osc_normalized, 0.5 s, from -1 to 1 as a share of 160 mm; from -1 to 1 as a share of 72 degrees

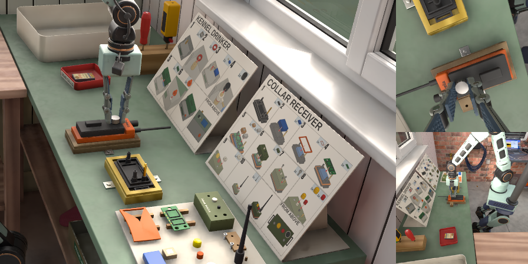R 407 149 900, 0 0 -100, -97 -24 0, 23. Base. Camera 415 -1330 1697, 12 87 -49, 99 -7 13

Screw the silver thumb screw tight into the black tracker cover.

[0.000, 0.000, 0.000, 0.001, -0.001, -0.004, 0.35, 0.000, 0.000, 0.000]
